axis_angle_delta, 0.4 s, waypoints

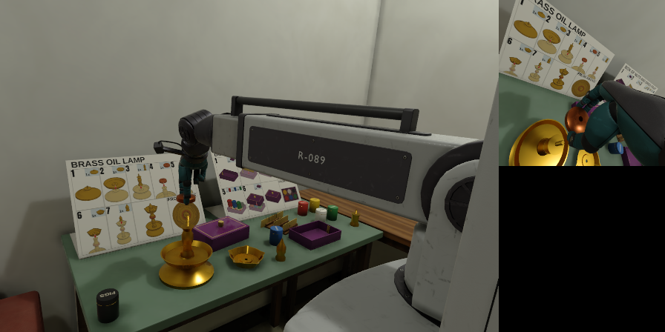R 691 126 216, 0 2 -100, 97 -25 0, 45, tips 15 14 122, 24 74 123, 6 75 123, -8 28 65, -17 31 57. Base. Camera -84 381 493, 84 -49 -22, -49 -87 6

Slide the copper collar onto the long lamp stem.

position: -3.4 0.7 0.5; rotation: -0.01 0.02 -1.00 10.5; gripper: 3.0; thumb: 0.1 1.4 -0.2; index: -0.1 -0.8 -0.1; middle: 0.0 -0.6 -0.1; ring: 0.0 0.0 0.0; little: 0.1 -0.1 0.2
base: 0.0 0.0 0.0
